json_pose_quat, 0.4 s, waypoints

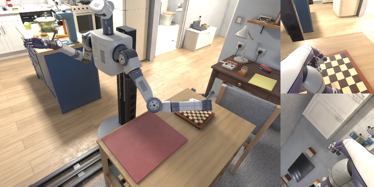R 434 -286 463, 45 88 15, 80 -47 37, 96, tips 15 -12 123, 21 106 124, 4 106 125, -13 107 122, -28 104 102. L -262 610 81, -57 0 -82, 0 100 0, 51, tips 15 -2 124, 15 -92 126, 6 -43 74, -10 -41 65, -22 -39 59. Base. Camera 720 955 883, -59 -55 -60, -71 71 5
{"right": {"position": [0.434, -0.286, 0.463], "rotation": [0.263, -0.482, -0.440, -0.711], "gripper": 0.096, "thumb": [0.015, -0.012, 0.123], "index": [0.021, 0.106, 0.124], "middle": [0.004, 0.106, 0.125], "ring": [-0.013, 0.107, 0.122], "little": [-0.028, 0.104, 0.102]}, "left": {"position": [-0.262, 0.610, 0.081], "rotation": [0.298, 0.000, -0.954, -0.002], "gripper": 0.051, "thumb": [0.015, -0.002, 0.124], "index": [0.015, -0.092, 0.126], "middle": [0.006, -0.043, 0.074], "ring": [-0.010, -0.041, 0.065], "little": [-0.022, -0.039, 0.059]}, "base": [0.000, 0.000, 0.000]}

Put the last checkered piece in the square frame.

{"left": {"position": [-0.262, 0.610, 0.096], "rotation": [0.297, -0.026, -0.955, -0.011], "gripper": 0.069, "thumb": [0.015, 0.012, 0.123], "index": [0.015, -0.105, 0.124], "middle": [0.006, -0.043, 0.073], "ring": [-0.010, -0.040, 0.066], "little": [-0.021, -0.039, 0.059]}}
